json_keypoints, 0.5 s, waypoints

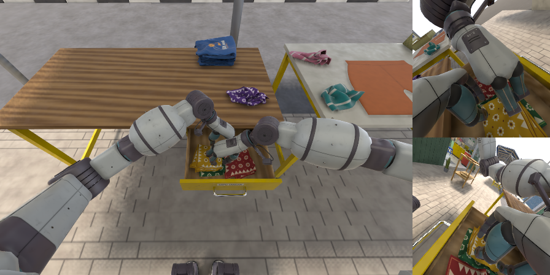R 506 -60 764, 3 13 -99, -1 99 13, 24, tips 21 36 153, 30 80 154, 6 80 155. L 589 -60 763, -3 14 -99, -1 99 14, 24, tips 21 -36 153, 30 -80 155, 6 -80 155. Base. Head 0 56. Camera 198 0 1407, 56 0 -83, 0 -100 0
{"right": {"points": [502.9, -76.0, 883.3, 506.0, -81.6, 761.4, 505.8, -38.0, 767.4], "thumb": [21.3, 35.7, 153.4], "index": [29.9, 79.9, 154.4], "middle": [5.7, 80.4, 154.6]}, "left": {"points": [592.7, -76.0, 881.6, 589.3, -37.8, 765.8, 589.6, -81.4, 759.7], "thumb": [21.2, -35.9, 153.3], "index": [29.8, -80.3, 154.6], "middle": [5.9, -80.2, 154.8]}, "base": [0.0, 0.0, 0.000], "head": [0.001, 0.976]}

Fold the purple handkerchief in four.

{"right": {"points": [505.5, -88.5, 960.5, 503.3, -111.0, 840.1, 507.8, -61.6, 841.0], "thumb": [21.3, 32.7, 153.4], "index": [29.9, 82.4, 154.4], "middle": [5.7, 83.4, 154.6]}, "left": {"points": [595.1, -50.4, 959.2, 593.4, -22.7, 839.9, 596.0, -72.2, 838.7], "thumb": [21.2, -32.9, 153.3], "index": [29.8, -83.4, 154.6], "middle": [5.9, -83.2, 154.8]}, "base": [-0.1, 0.0, 0.000], "head": [0.001, 0.975]}
